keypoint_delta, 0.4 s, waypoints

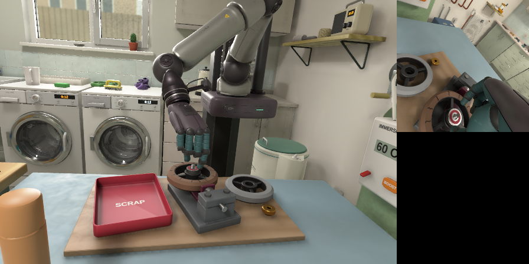R 5 228 549, 3 100 -3, 54 -4 -84, 25, tips 15 19 124, 15 74 125, 6 44 74, -10 40 66, -22 39 60. Camera 330, 2 28 96, 100 -7 0

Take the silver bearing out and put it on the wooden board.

R501518501499500501496501499t500501500i500500500m500500500r500500501l500500500
